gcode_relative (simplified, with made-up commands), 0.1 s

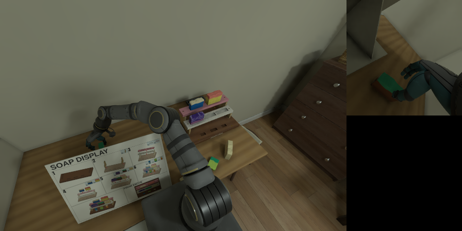R 520 321 76, 0 0 -100, -2 100 0, 43, tips 13 12 105, 20 67 106, 5 66 106. Base. Camera 12 127 735, 61 -28 -74, -41 -91 0

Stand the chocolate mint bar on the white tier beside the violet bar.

G91 G1 X-0.2 Y-0.6 Z-8.6 A-0.1 B-0.2 C0.6 S34.9
M100 (thumb) -0.1 3.1 0.0
M100 (index) 0.0 -2.6 0.0
M100 (middle) 0.0 -2.5 0.0
